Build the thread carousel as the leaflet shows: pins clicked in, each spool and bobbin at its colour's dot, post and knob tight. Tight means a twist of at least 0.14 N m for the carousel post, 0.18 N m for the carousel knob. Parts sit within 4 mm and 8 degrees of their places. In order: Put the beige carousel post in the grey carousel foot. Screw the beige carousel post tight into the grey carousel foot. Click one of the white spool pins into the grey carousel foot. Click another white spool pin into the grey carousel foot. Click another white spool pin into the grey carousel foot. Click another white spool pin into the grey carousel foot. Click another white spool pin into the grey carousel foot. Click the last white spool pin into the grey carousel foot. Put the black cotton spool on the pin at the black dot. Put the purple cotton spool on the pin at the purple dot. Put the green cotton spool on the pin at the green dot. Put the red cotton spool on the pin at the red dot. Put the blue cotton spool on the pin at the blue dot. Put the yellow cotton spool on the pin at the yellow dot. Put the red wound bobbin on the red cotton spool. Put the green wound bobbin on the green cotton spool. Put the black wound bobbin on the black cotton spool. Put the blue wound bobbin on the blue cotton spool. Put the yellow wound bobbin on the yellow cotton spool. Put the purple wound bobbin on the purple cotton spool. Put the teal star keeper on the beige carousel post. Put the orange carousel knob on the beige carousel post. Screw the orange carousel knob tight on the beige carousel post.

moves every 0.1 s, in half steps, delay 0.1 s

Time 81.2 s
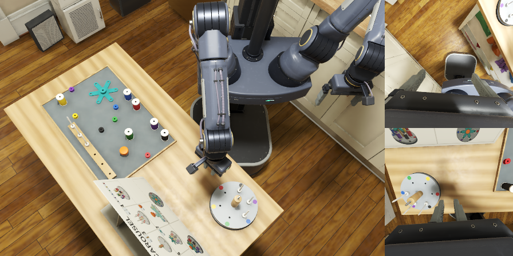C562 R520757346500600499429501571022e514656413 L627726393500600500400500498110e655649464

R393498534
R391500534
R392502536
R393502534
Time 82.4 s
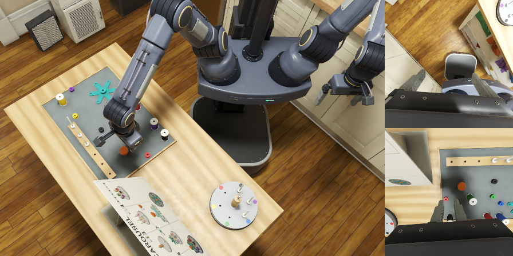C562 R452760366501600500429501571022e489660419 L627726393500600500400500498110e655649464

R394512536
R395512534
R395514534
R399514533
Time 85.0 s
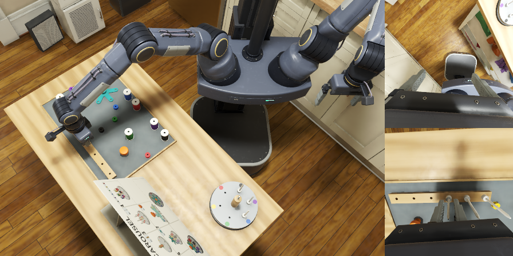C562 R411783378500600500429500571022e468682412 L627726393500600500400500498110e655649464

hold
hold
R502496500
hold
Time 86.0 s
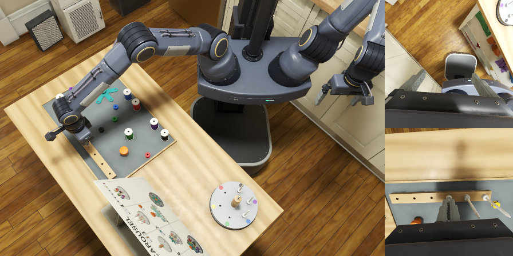C562 R412778378500600500430500571004e469679413 L627726393500600500400500498110e655649464

R536446485
R565462470
R584474459
R597484454
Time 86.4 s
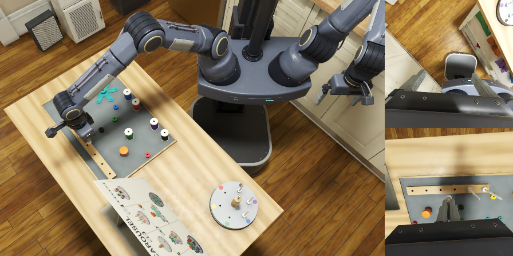C562 R421770373500600500430500571004e477672414 L627726393500600500400500498110e655649464

R599488453
R601494451
R599496453
R599498453500498500500
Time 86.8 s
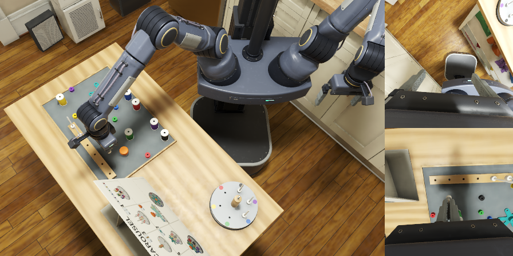C562 R444768362500600500430500571004e486666412 L627726393500600500400500498110e655649464

R599498453
R597500453500500500500
R599502451
R597504453
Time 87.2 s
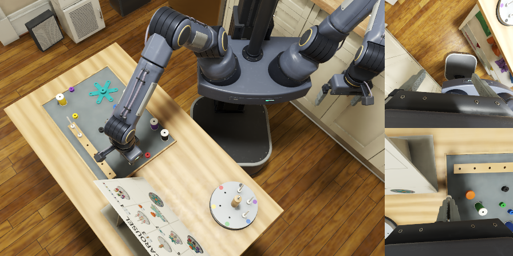C562 R462768352500600500430500571004e495665408 L627726393500600500400500498110e655649464

R597502453
R599504453
R597504453
R597506453
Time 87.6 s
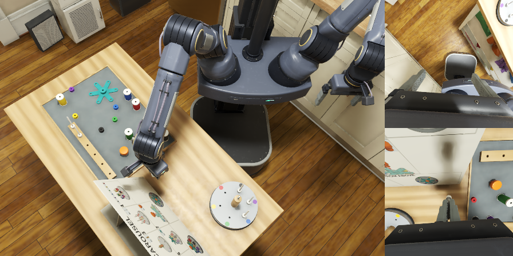C562 R483769342500600500430500571004e504666402 L627726393500600500400500498110e655649464

R597504453
R597506453
R599506451
R597508451
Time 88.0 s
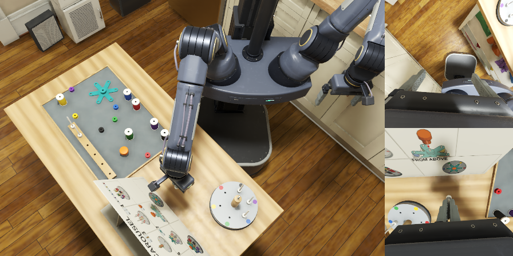C562 R504771332500600500430500571004e514669396 L627726393500600500400500498110e655649464

R597508453
R599510453
R599510451
R595510452
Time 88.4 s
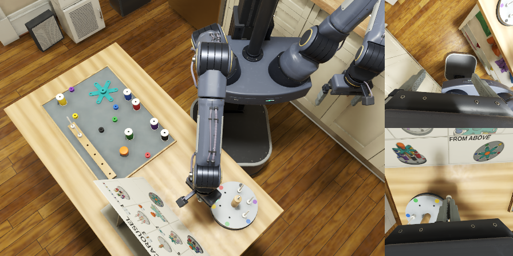C562 R525773322500600500430500571004e525676389 L627726393500600500400500498110e655649464

R593512454
R582514461
R563514470
R532508484
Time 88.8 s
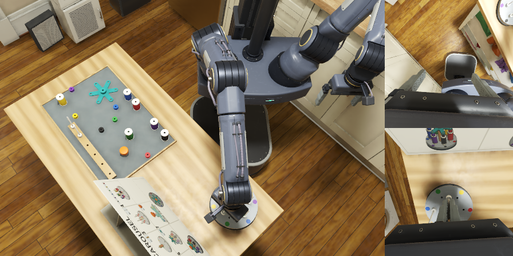C562 R544776312500600500430500571004e535686383 L627726393500600500400500498110e655649464

R511502495
R500498502
hold
hold
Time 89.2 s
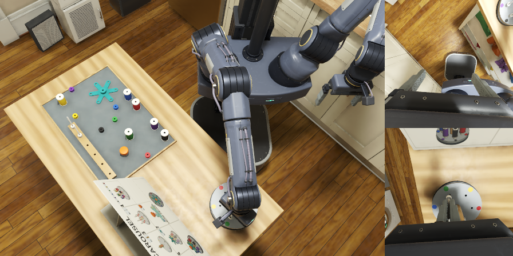C562 R546777311500600500430500571004e535687383 L627726393500600500400500498110e655649464

R499502504
R497506506
R497508506
R497508504
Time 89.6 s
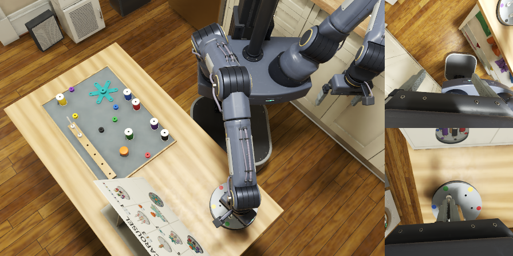C562 R546777311500600500430500571004e535687383 L627726393500600500400500498110e655649464

R500510502
R500512502
R500516502
R500518502
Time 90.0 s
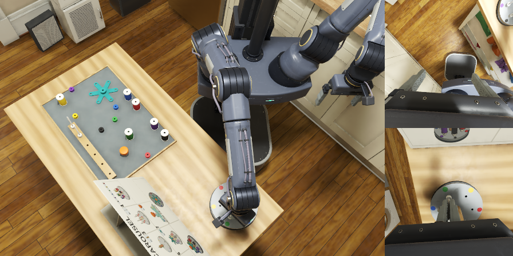C562 R546780311500600500430500571004e536688382 L627726393500600500400500498110e655649464

R500520502
R500522502
R500520502
R500514502
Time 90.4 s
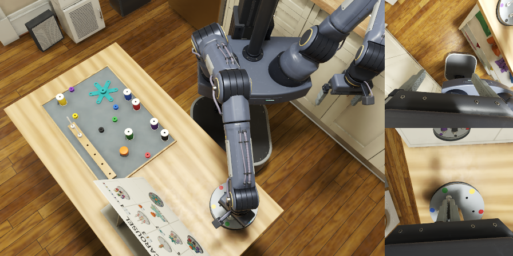C562 R546783311500600500430500571004e536690381 L627726393500600500400500498110e655649464

hold
hold
R500504502
R500496502
R500494502
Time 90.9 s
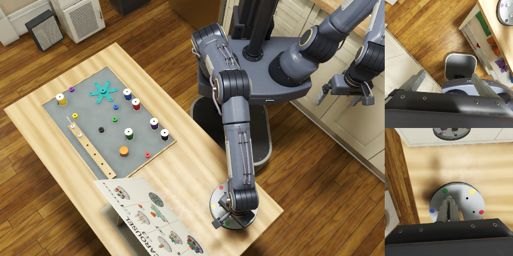C562 R546783311500600500430500571004e536690381 L627726393500600500400500498110e655649464

hold
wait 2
R500494502500500500514
hold
hold
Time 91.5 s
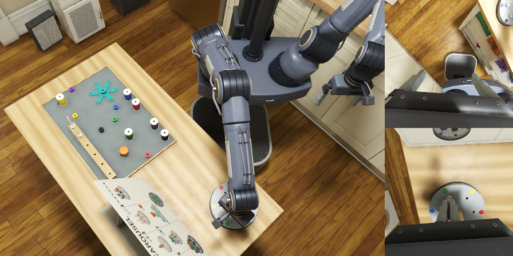C562 R546782311500600500430500571009e536689381 L627726393500600500400500498110e655649464

hold
R497496504
R498468502
R498436502
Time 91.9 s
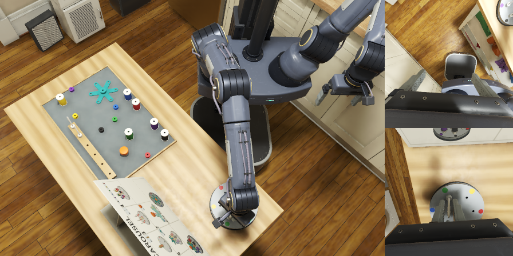C562 R546780312500600500430500571018e536688382 L627726393500600500400500498110e655649464

R493416505
R482418512
R456432526
R426446542500500500504
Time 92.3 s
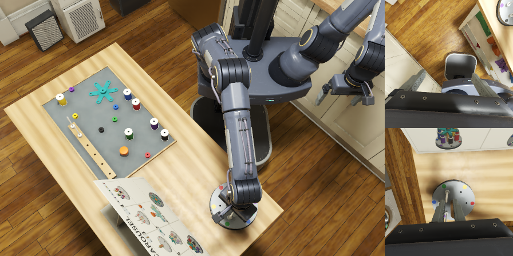C562 R539762315500600500430500571018e532679388 L627726393500600500400500498110e655649464

R406466552
R400478555
R402486553
R404488554
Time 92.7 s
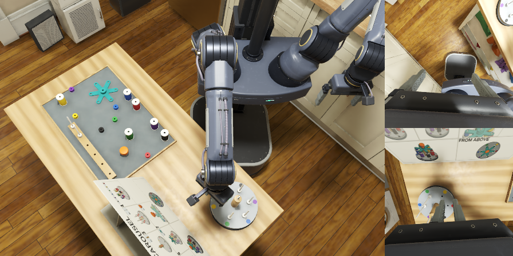C562 R519758326500600500430500571022e521668396 L627726393500600500400500498110e655649464

R400492557
R400494557
R402498555
R402498555
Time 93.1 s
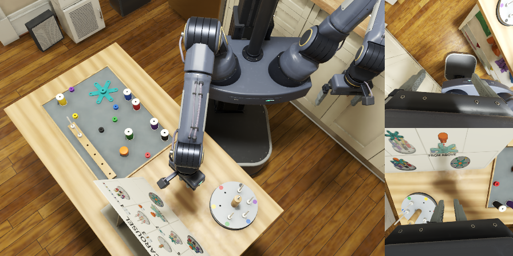C562 R500757336500600500430500571022e510662405 L627726393500600500400500498110e655649464

R402500553
R402502553
R400504555
R400502555
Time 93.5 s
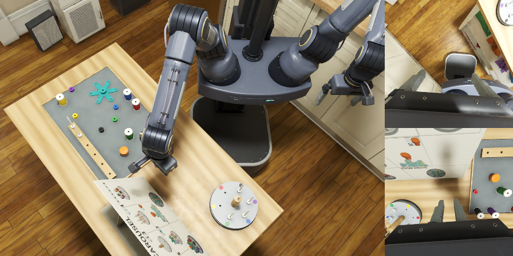C562 R479758347500600500430500571022e501660411 L627726393500600500400500498110e655649464

R404504556
R404504556
R404506554
R402506553
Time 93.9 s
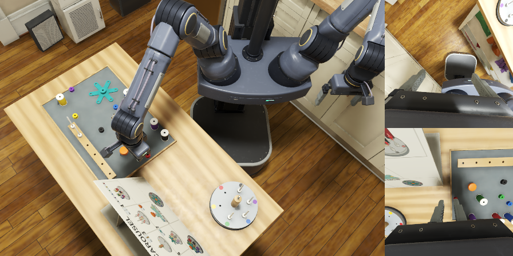C562 R459759358500600500430500571022e493660416 L627726393500600500400500498110e655649464

R402508555
R401508557
R404508554
R402510555
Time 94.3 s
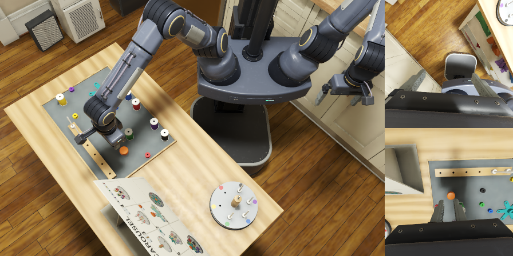C562 R438761369500600500430500571022e485663418 L627726393500600500400500498110e655649464

R402510553
R404510554
R404512556
R406514554
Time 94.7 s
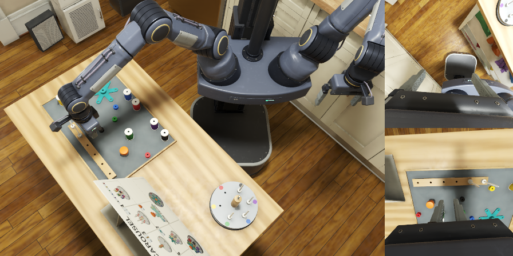C562 R417764380500600500430500571022e476670418 L627726393500600500400500498110e655649464

R417516547
R437516536
R467510522
hold
